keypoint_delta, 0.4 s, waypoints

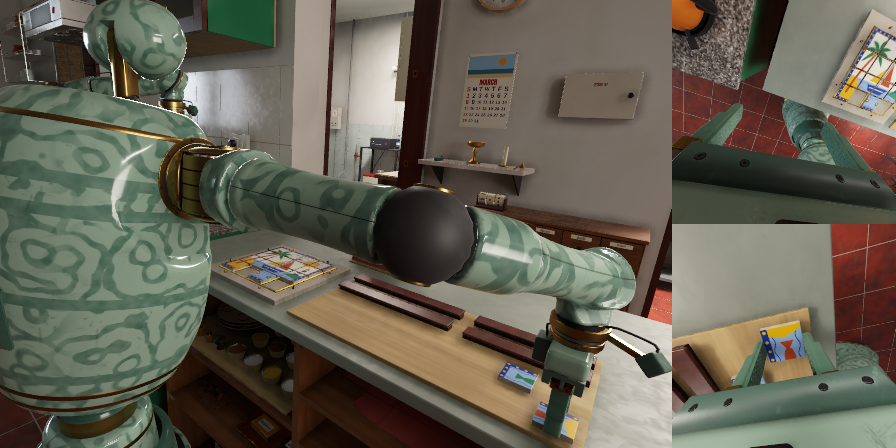R 340 385 455, 0 100 0, -64 0 -77, 51. L -454 118 1089, 0 100 0, 85 0 -53, 110. Base. Camera 413, 1 26 97, 100 -6 0

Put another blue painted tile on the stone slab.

R487476511492500498508500501 L500500500
